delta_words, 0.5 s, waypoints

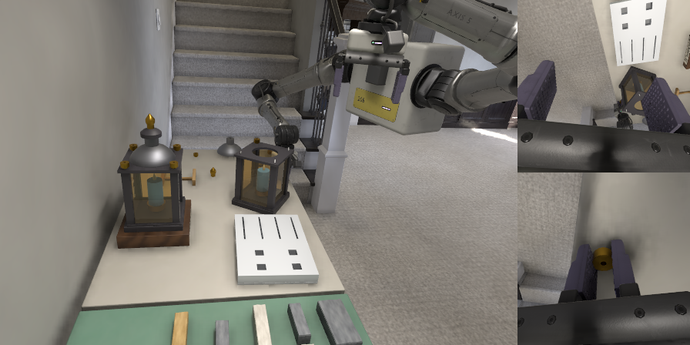R 134 587 1213, 0 100 0, -83 0 -56, 20. L 207 120 625, 0 100 0, -97 0 26, 94. Base. Camera 603, 3 43 90, 100 -7 0

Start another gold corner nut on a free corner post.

R left 13 up 172 near 17 ccw 10 close 7 L right 0 B500500500
